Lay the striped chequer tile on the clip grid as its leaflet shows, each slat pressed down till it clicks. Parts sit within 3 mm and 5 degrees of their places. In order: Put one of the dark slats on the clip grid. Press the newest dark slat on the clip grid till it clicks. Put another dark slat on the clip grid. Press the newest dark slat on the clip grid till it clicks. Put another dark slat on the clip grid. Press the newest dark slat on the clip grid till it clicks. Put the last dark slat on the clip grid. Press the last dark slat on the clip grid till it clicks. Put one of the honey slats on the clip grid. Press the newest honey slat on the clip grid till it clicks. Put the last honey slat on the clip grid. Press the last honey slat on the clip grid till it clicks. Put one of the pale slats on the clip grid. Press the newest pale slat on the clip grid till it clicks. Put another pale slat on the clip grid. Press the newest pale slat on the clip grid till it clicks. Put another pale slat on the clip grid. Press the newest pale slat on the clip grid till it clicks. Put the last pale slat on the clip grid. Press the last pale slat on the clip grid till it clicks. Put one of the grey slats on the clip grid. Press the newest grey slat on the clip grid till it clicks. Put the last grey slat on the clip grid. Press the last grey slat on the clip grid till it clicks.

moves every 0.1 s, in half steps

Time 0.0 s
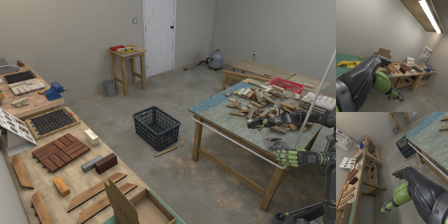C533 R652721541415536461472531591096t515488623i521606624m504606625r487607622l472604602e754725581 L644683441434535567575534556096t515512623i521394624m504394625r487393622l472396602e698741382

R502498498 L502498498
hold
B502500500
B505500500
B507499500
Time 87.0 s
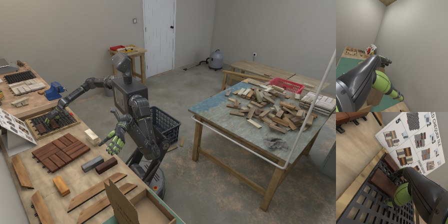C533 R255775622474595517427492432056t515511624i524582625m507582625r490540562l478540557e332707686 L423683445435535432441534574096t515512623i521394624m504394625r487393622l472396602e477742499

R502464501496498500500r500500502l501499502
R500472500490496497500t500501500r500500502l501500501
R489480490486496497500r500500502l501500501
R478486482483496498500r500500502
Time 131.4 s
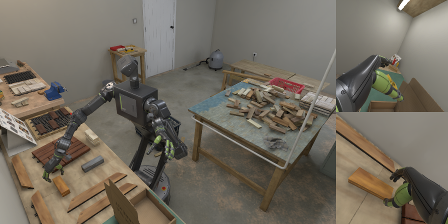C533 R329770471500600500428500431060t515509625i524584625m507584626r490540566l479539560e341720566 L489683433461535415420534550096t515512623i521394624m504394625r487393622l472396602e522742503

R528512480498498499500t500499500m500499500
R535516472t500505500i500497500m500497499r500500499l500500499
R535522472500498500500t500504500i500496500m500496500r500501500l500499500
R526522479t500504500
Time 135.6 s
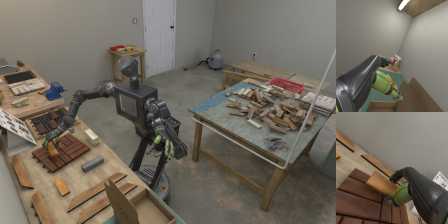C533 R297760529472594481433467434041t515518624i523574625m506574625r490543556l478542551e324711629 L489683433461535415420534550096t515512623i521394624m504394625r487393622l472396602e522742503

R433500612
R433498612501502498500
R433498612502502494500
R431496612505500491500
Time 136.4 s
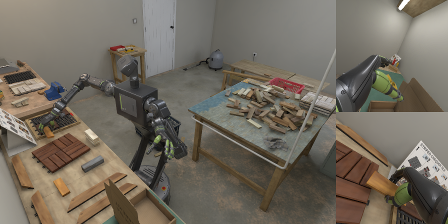C533 R268760576484598488429480433041t515518624i523574625m506574625r490543556l478542551e331686656 L489683434461535415420534550096t515512623i521394624m504394625r487393622l472396602e522742503

R449496582508500488500
R449496582508500488500
R448498586510502489500
R443500595511500487500
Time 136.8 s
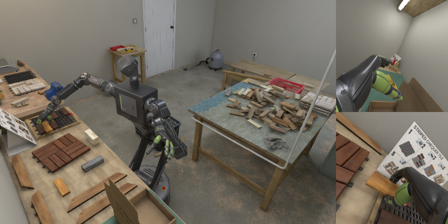C533 R257761595493600495427492433041t515518624i523574625m506574625r490543556l478542551e332684657 L489683434461535415420534550096t515512623i521394624m504394625r487393622l472396602e522742503

R437506599509500486500
R444518591506500489500
R457530570504500493500
R476534539
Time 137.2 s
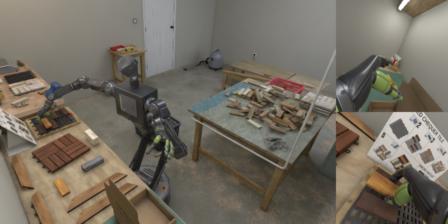C533 R246766612501600499426500432041t515518624i523574625m506575625r490543556l478542551e329690652 L488683434461535415420534550096t515512623i521394624m504394625r487393622l472396602e522742503

R494528513
R501514503
hold
hold
hold
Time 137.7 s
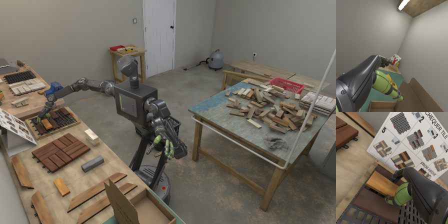C533 R245769613500600500426500432041t515518624i523574625m506575625r490543556l478542551e329693651 L488683434461535415420534550096t515512623i521394624m504394625r487393622l472396602e522742503

hold
hold
R505494497
R505494497
hold
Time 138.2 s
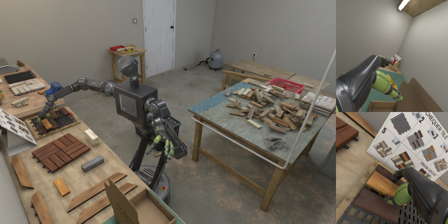C533 R245769613500600500426500432041t515518624i523574625m506575625r490543556l478542551e329693651 L488683434461535415420534550096t515512623i521394624m504394625r487393622l472396602e522742503

R502496501500498500500
hold
hold
R501500498
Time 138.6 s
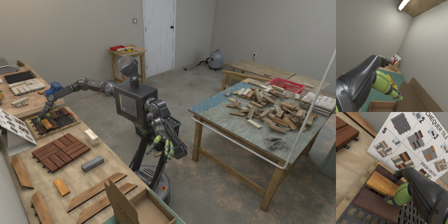C533 R245769613500600500427500432041t515518624i523574625m506575625r490543556l478542551e329693651 L488683434461535415420534550096t515512623i521394624m504394625r487393622l472396602e522742503

R500506500
R500510500500498500500
R502514501t500520496i500491498m500490497
R502510501t500509499i500496500m500495499
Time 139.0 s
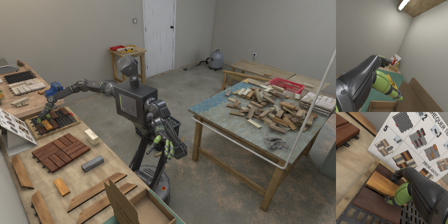C533 R245772613501600500428500431042t514518624i524574625m506575625r490543556l478542551e328695649 L488683434461535415420534550096t515512623i521394624m504394625r487393622l472396602e522742503

Rt500499500i500501500m500501500
Rt501498500i499503500m500503500
Rt500496500i500504500m500504500
Rt500494500i500506500m500506500r500499502l500499501
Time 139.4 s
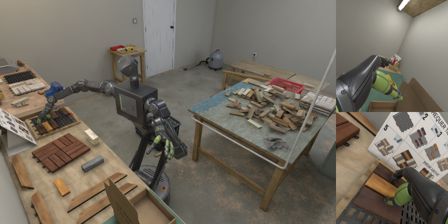C533 R245772613500600500428500431049t514514624i523578626m506579626r490543556l478542551e328696649 L488683434461535415420534550096t515512623i521394624m504394625r487393622l472396602e522742503

Rt500496500r500498506l501498505
Rr500499504l500499504
Rt501500500l501498504
R503490499r500498504l501498503
